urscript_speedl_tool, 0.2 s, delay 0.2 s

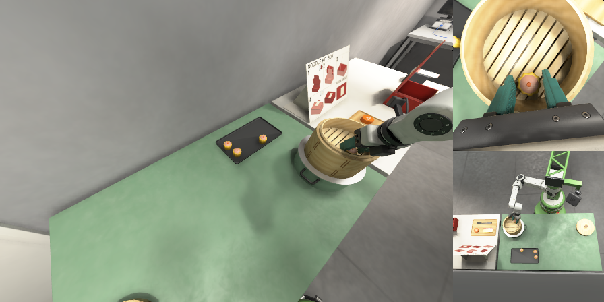R 408 379 309, 6 91 40, 99 0 -14, 45. Base. Head -24 52. Camera 577, 0 79 61, 100 0 0

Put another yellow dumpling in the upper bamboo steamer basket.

speedl(in_tool([0.072, -0.152, -0.102, -0.01, 0.03, 0.02]), a=5)
rq_move(132)
set_base([0.000, 0.000, 0.00])
set_head([0.00, 0.00])
